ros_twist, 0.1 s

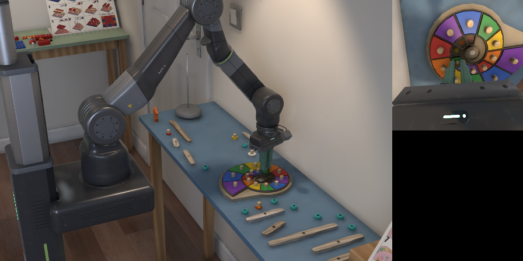R 566 -72 47, 0 0 -100, -95 -31 0, 11. Base. Camera -278 -1510 981, 35 83 -44, 92 -39 -2

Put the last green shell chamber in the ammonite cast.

twist: {linear: {x: 0.008, y: 0.000, z: -0.027}, angular: {x: 0.00, y: 0.00, z: 0.00}}
gripper: {position: 0.000}
cmd_vel: {linear: {x: 0.000, y: 0.000}, angular: {z: 0.00}}
